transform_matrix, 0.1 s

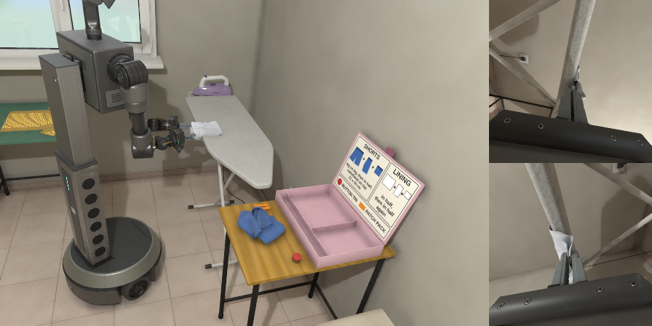R 518 -103 57, 99 -16 -3, -3 2 -100, 8. L 558 -18 76, 83 -56 -4, 3 -2 100, 2. Base. Camera -648 -1543 1049, 64 56 -53, 70 -71 9
right matrix: -0.159 -0.030 0.987 0.518 -0.987 0.019 -0.158 -0.103 -0.014 -0.999 -0.032 0.057; gripper: 0.008
left matrix: 0.555 0.033 0.831 0.558 0.832 -0.018 -0.555 -0.018 -0.003 0.999 -0.037 0.076; gripper: 0.002
base: 0.000 0.000 0.000

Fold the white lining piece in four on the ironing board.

right matrix: -0.159 -0.034 0.987 0.517 -0.987 0.021 -0.158 -0.103 -0.015 -0.999 -0.037 0.060; gripper: 0.006
left matrix: 0.555 0.037 0.831 0.559 0.832 -0.020 -0.555 -0.018 -0.004 0.999 -0.042 0.079; gripper: 0.000
base: 0.000 0.000 -0.001
